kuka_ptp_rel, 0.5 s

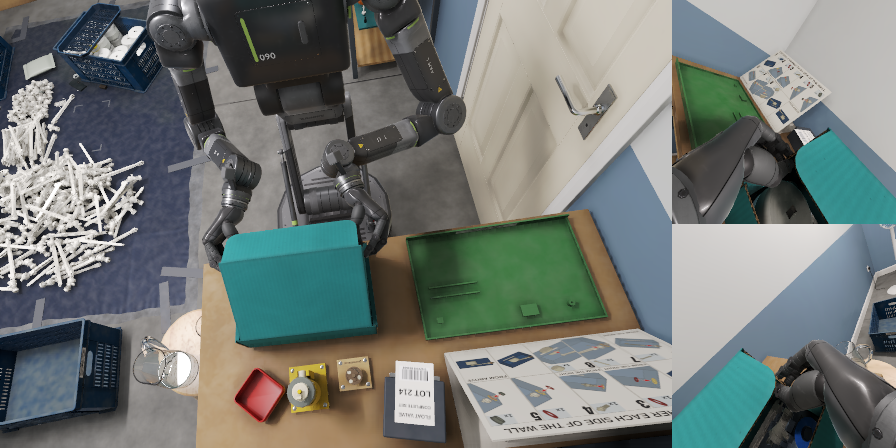R joints 1 14 -26 120 -44 -62 132, 493 -176 1001, 90 33 -29, 35 -94 0, 2, tips 17 39 123, 22 58 128, 4 55 123, -12 54 119, -27 51 109. L joints 27 26 -61 115 -39 -89 156, 495 111 1002, 90 -33 -28, -35 -94 0, 0, tips 16 -40 123, 22 -53 126, 4 -53 124, -12 -54 120, -28 -50 109. Torso joints 374. Base. Camera 790 109 1776, -43 -6 -90, 10 99 -11

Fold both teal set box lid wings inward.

R: PTP_REL {A1 -4.68, A2 1.10, A3 0.01, A4 4.84, A5 -1.60, A6 -0.38, A7 -0.39}
R: GRIP(26.8)
R: SET_thumb({thumb_x -0.9, thumb_y -11.8, thumb_z 1.0})
R: SET_index({index_x -0.5, index_y 15.5, index_z -2.9})
R: SET_middle({middle_x 0.0, middle_y 13.7, middle_z 1.0})
R: SET_ring({ring_x 0.0, ring_y 12.4, ring_z 1.9})
R: SET_little({little_x 0.0, little_y 15.1, little_z 0.0})
